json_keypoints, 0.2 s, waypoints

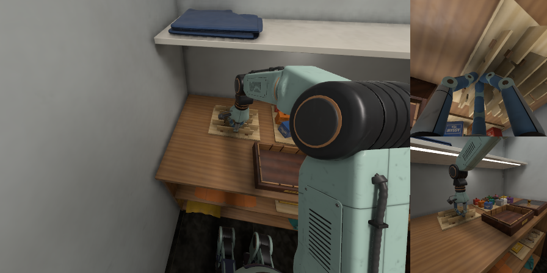R 554 144 49, 8 0 -100, 100 -3 8, 2, tips 0 -10 147, 6 6 146, -7 6 146. Base. Camera 64 222 565, 62 10 -78, 16 -99 0
{"arm": {"points": [544.5, 144.8, 168.3, 543.2, 144.7, 47.9, 565.0, 144.1, 49.6], "thumb": [0.0, -9.8, 147.0], "index": [6.2, 5.7, 146.4], "middle": [-6.5, 5.7, 146.0]}, "base": [0.0, 0.0, 0.000]}

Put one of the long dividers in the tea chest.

{"arm": {"points": [537.7, 144.6, 168.4, 537.0, 144.6, 48.0, 556.9, 144.0, 49.5], "thumb": [0.0, -2.3, 143.5], "index": [-0.1, -1.1, 141.4], "middle": [0.4, -1.2, 141.3]}, "base": [-0.1, -0.2, 0.000]}
